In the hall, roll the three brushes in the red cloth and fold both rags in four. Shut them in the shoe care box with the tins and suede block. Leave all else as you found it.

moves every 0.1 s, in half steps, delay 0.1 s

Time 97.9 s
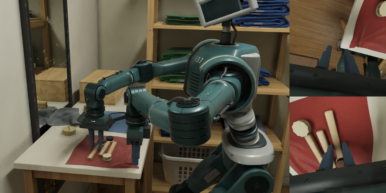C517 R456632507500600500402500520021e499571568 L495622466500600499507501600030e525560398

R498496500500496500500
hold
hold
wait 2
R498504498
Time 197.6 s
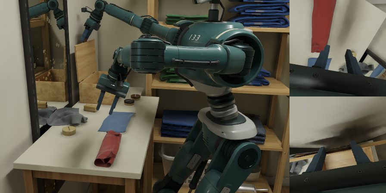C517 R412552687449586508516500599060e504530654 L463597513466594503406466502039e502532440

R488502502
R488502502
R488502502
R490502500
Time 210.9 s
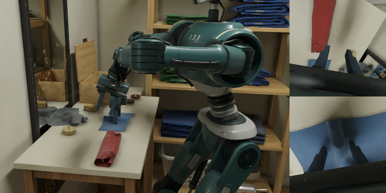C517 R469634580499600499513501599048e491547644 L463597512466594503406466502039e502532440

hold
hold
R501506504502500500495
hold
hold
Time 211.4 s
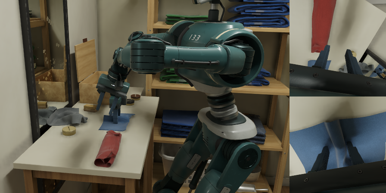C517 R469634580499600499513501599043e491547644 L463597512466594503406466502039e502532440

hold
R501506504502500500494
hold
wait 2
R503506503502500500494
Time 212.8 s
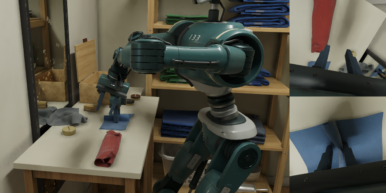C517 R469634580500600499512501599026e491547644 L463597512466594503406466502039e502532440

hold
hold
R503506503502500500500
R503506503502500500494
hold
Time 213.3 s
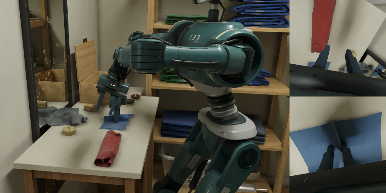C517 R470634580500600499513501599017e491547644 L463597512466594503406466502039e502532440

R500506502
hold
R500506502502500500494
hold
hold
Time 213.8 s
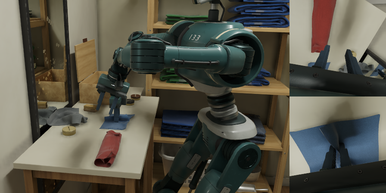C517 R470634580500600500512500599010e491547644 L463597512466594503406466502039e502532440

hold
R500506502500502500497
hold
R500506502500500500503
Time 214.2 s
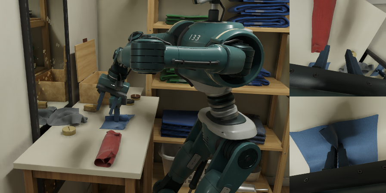C517 R470634581500600500513500599005e491547644 L463597513466594503406466502039e502532440

hold
R500506502500500500495
hold
hold
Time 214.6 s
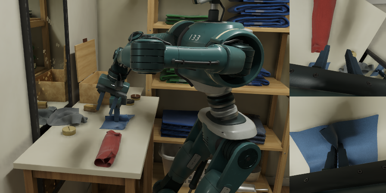C517 R469634581499600500513500599003e491547644 L463597512466594503406466502039e502532440

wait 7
R502500502
R502492502
R500482500
R500474500
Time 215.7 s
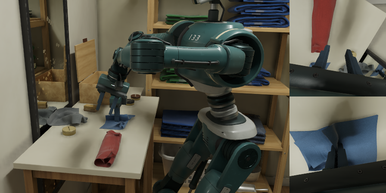C517 R470633581500600500513500599003e492547645 L463597513466594503406466502039e502532440

R500472500
R500472500
R498476500
R500482500
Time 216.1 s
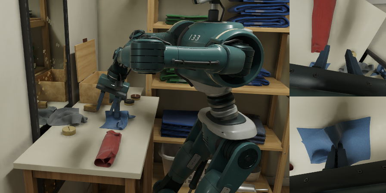C517 R470627581499600500513500599003e493545646 L463597513466594503406466502039e502532440

hold
hold
hold
R500492500
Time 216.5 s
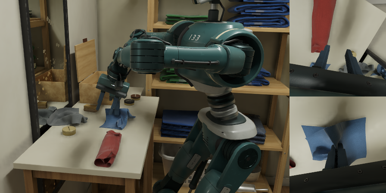C517 R470626581500600500513500599003e493545647 L463597513466594503406466502039e502532440

R498484502
R498472502
R498464502
R498460502
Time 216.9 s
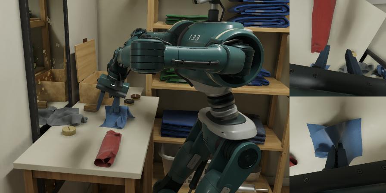C517 R469620581499600500513500599003e494543648 L463597513466594503406466502039e502532440

R499460504
R497460507
R497460507
R496460509
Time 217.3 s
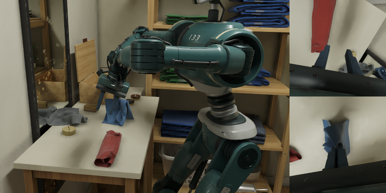C517 R469612582499600499513501599003e497541650 L463597513466594503406466502039e502532440

R495462513
R493462514
R493464514
R494472511502500500500
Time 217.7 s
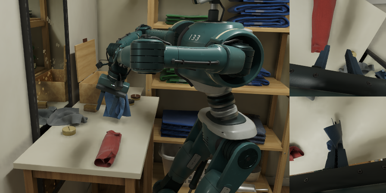C517 R468604585499600499513501599003e500539652 L463597513466594503406466502039e502532440

R495480507
hold
R500498502
hold
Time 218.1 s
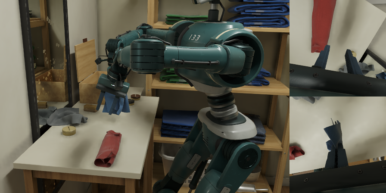C517 R467601586500600500513500599003e500538652 L463597513466594503406466502039e502532440

R500500500
hold
hold
hold
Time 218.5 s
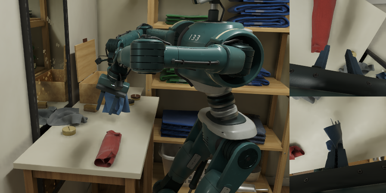C517 R467601586500600500513500599003e500538652 L463597513466594503406466502039e502532440

hold
hold
hold
hold
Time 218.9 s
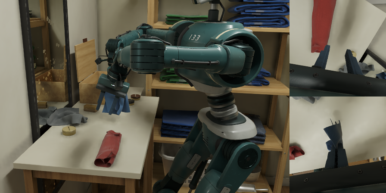C517 R467601586500600500513500599003e500538652 L463597513466594503406466502039e502532440

hold
hold
hold
hold
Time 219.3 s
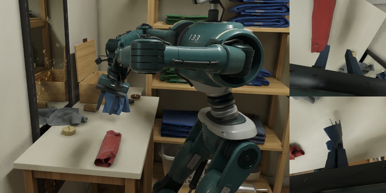C517 R467601586500600500513500599003e500538652 L463597513466594503406466502039e502532440

hold
hold
hold
hold
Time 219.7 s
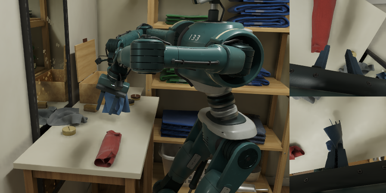C517 R467601586500600500513500599003e500538652 L463597513466594503406466502039e502532440

hold
hold
hold
hold
hold
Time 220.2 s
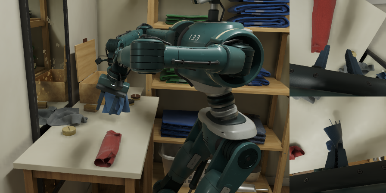C517 R467601586500600500513500599003e500538652 L463597513466594503406466502039e502532440

R497494507
R495488513
R493478524
R489470533500500502500
R486466540
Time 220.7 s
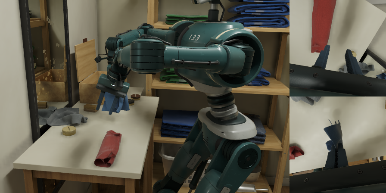C517 R466598590499600500513500599003e504537655 L463597513466594503406466502039e502532440

R485464544500502502500
R485462544
R487460544500500502500
R484460542501500504500
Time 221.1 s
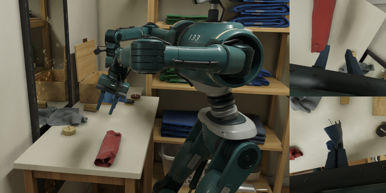C517 R463590598498600500513501599003e510537658 L463597513466594503406466502039e502532440

R485462544
R483464545
R481468547
R479476547
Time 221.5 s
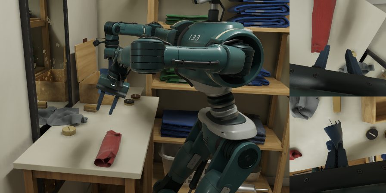C517 R459582608496600500514501599003e514537660 L463597513466594503406466502039e502532440

R478484550
R474488551
R474490552502502498500
R474492552
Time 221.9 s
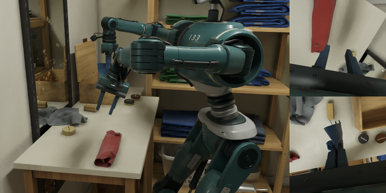C517 R454578619496600500514501599003e516537661 L463597513466594503406466502039e502532440

R472492553500502498500
R472492553500500498500
R472492553
R472492551502500498500
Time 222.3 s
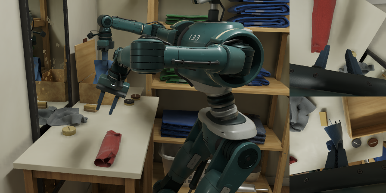C517 R449577630498600500515501599003e516537660 L463597513466594503406466502039e502532440

R474492551
R474494551500502498500e491490494
R476498550500502498500
R479508545
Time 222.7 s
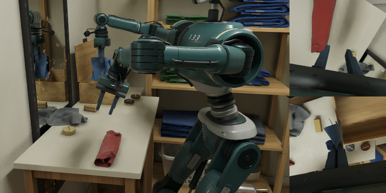C517 R443575641500600499515501599003e513535659 L463597512466594503406466502039e502531440

R486522538
R494536528
R498548521500500500500
R501556516
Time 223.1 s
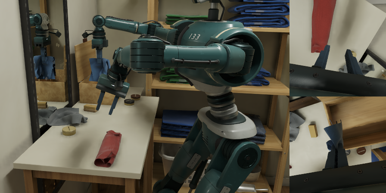C517 R441581648500600500516500599003e514537660 L463597513466594503406466502039e502531440

R502558510498500500500
R503560503496500501500
R500560500494498501500
R500556500494500501500
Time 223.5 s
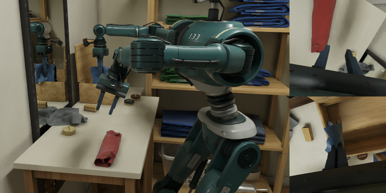C517 R441593650500600498516502599003e515538660 L463597513466594503406466502039e502531440

R500550500496500501500
R500538500
R500526498498500500500
hold
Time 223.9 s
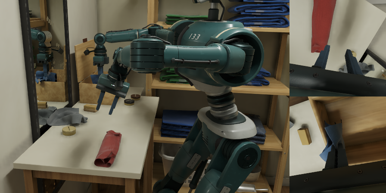C517 R441603650499600495516505599003e515539660 L463597513466594503406466502039e502531440

R500504500
R500500500
hold
hold
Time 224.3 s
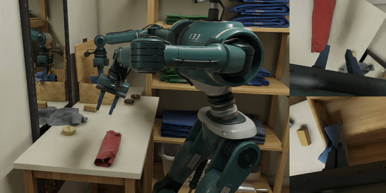C517 R441604650499600495516505599003e515539660 L463597513466594503406466502039e502531440

hold
hold
hold
hold
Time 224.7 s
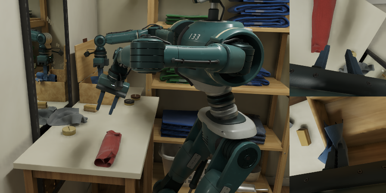C517 R441604650499600495516505599003e515539660 L463597513466594503406466502039e502531440

hold
hold
hold
hold
hold
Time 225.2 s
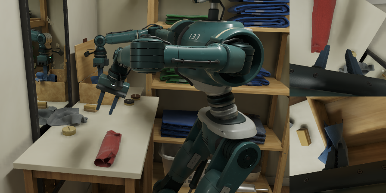C517 R441604650499600495516505599003e515539660 L463597513466594503406466502039e502531440

hold
R500494502
R501486506502500500500
R500472510
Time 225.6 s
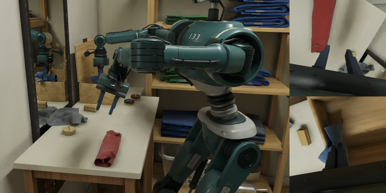C517 R441602651499600495516505599003e515539660 L463597513466594503406466502039e502531440

R499462515504500499500
R500456518506500499500
R501456522506500499500
R501456526504500499500
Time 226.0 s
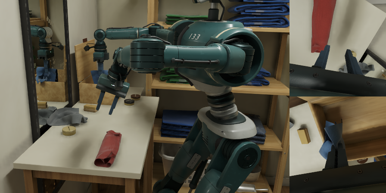C517 R441594654500600499516501599003e515538660 L463597513466594503406466502039e502531440

R502460530
R503466532
R503472532502500500500
R501480526
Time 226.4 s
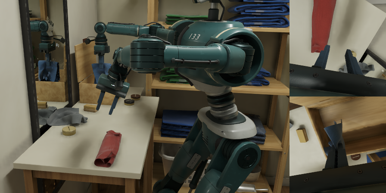C517 R442586661500600499516500599003e516538660 L463597513466594503406466502039e502531440

R501486516
R500494508
hold
R500500500
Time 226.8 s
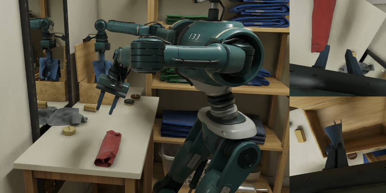C517 R442585663500600500516500599003e515537660 L463597513466594503406466502039e502531440

hold
hold
hold
hold
